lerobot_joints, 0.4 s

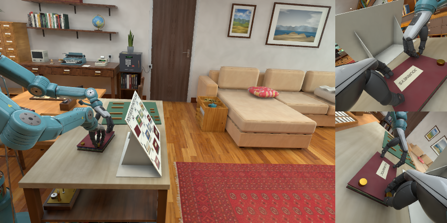R joints 50 42 -69 95 49 -46 13, 492 -149 841, -1 -1 -100, 76 65 -1, 9, tips 14 34 124, 24 57 125, 7 59 126. L joints 49 2 -36 48 63 -58 -30, 552 -7 842, -21 -27 -94, -66 74 -6, 59, tips 18 -10 124, 21 -83 125, 5 -84 125. Torso joints 359. Base. Camera 293 -1109 1388, 49 79 -36, 86 -51 6
{"right_j1.pos": 49.7, "right_j2.pos": 41.6, "right_j3.pos": -69.3, "right_j4.pos": 95.2, "right_j5.pos": 48.7, "right_j6.pos": -45.9, "right_j7.pos": 13.0, "right_grip.pos": 9, "right_thumb_x.pos": 14.4, "right_thumb_y.pos": 34.2, "right_thumb_z.pos": 124.1, "right_index_x.pos": 24.2, "right_index_y.pos": 56.7, "right_index_z.pos": 125.1, "right_middle_x.pos": 6.8, "right_middle_y.pos": 59.5, "right_middle_z.pos": 125.5, "left_j1.pos": 49.3, "left_j2.pos": 2.2, "left_j3.pos": -36.1, "left_j4.pos": 48.2, "left_j5.pos": 62.8, "left_j6.pos": -57.8, "left_j7.pos": -29.9, "left_grip.pos": 61, "left_thumb_x.pos": 18.0, "left_thumb_y.pos": -9.8, "left_thumb_z.pos": 124.0, "left_index_x.pos": 21.2, "left_index_y.pos": -83.4, "left_index_z.pos": 125.5, "left_middle_x.pos": 5.1, "left_middle_y.pos": -84.1, "left_middle_z.pos": 125.2, "t1.pos": 359.2, "forward.pos": 0.0, "left.pos": 0.0, "turn_left.pos": 0.0}

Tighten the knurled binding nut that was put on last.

{"right_j1.pos": 38.8, "right_j2.pos": 29.9, "right_j3.pos": -59.0, "right_j4.pos": 100.8, "right_j5.pos": 10.5, "right_j6.pos": -77.6, "right_j7.pos": 65.4, "right_grip.pos": 0, "right_thumb_x.pos": 17.3, "right_thumb_y.pos": 52.2, "right_thumb_z.pos": 117.6, "right_index_x.pos": 22.1, "right_index_y.pos": 48.1, "right_index_z.pos": 121.7, "right_middle_x.pos": 6.2, "right_middle_y.pos": 50.8, "right_middle_z.pos": 121.5, "left_j1.pos": 49.0, "left_j2.pos": 2.1, "left_j3.pos": -36.1, "left_j4.pos": 47.2, "left_j5.pos": 62.9, "left_j6.pos": -57.4, "left_j7.pos": -30.8, "left_grip.pos": 61, "left_thumb_x.pos": 15.3, "left_thumb_y.pos": -10.0, "left_thumb_z.pos": 124.1, "left_index_x.pos": 21.1, "left_index_y.pos": -83.6, "left_index_z.pos": 125.5, "left_middle_x.pos": 4.5, "left_middle_y.pos": -83.3, "left_middle_z.pos": 124.9, "t1.pos": 359.0, "forward.pos": 0.2, "left.pos": 0.1, "turn_left.pos": 0.0}
